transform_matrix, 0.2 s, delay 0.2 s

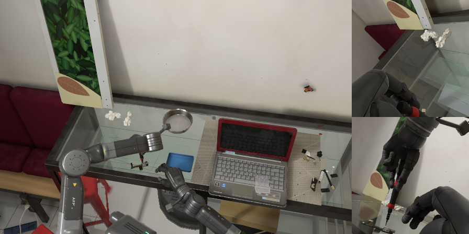R 501 55 51, 39 72 -57, 62 26 74, 20, tips 15 29 125, 24 64 126, 6 64 125, -10 40 66, -21 39 60. L 563 152 119, 8 5 -100, -46 -88 -9, 9, tips 14 -34 125, 23 -59 126, 5 -57 125, -10 -43 56, -22 -42 51. Camera -336 -265 1422, 64 18 -75, 21 -98 -5
right matrix: -0.685 0.617 0.388 0.501 0.640 0.256 0.724 0.055 0.348 0.744 -0.570 0.051; gripper: 0.020; thumb: 0.015 0.029 0.125; index: 0.024 0.064 0.126; middle: 0.006 0.064 0.125; ring: -0.010 0.040 0.066; little: -0.021 0.039 0.060
left matrix: 0.883 -0.462 0.085 0.563 -0.467 -0.883 0.052 0.152 0.051 -0.086 -0.995 0.119; gripper: 0.009; thumb: 0.014 -0.034 0.125; index: 0.023 -0.059 0.126; middle: 0.005 -0.057 0.125; ring: -0.010 -0.043 0.056; little: -0.022 -0.042 0.051

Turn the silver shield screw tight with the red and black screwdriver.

right matrix: -0.685 0.617 0.387 0.501 0.640 0.256 0.725 0.055 0.348 0.744 -0.570 0.050; middle: 0.007 0.064 0.125; ring: -0.010 0.040 0.067
left matrix: 0.967 -0.246 0.069 0.562 -0.250 -0.965 0.071 0.151 0.049 -0.086 -0.995 0.115; gripper: 0.000; thumb: 0.018 -0.055 0.117; index: 0.021 -0.043 0.120; middle: 0.006 -0.052 0.123; little: -0.021 -0.042 0.051
